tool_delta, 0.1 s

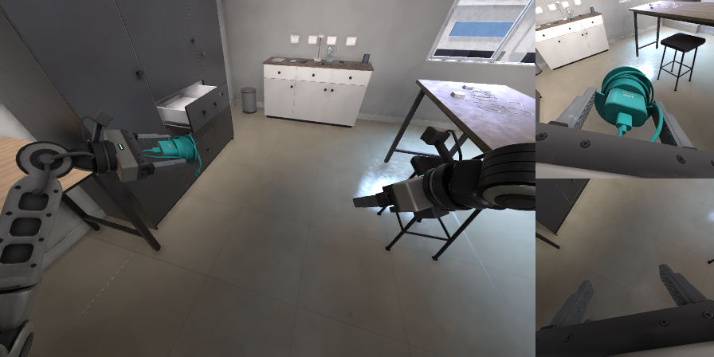R 243 303 278, -20 79 58, 94 0 33, 94. L -241 264 398, 65 35 68, 59 34 -73, 78. Base. Head 6 42. Camera 624, 0 67 74, 100 0 0

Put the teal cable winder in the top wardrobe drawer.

R500500500 L500500500500500500490 B564501512 E500500
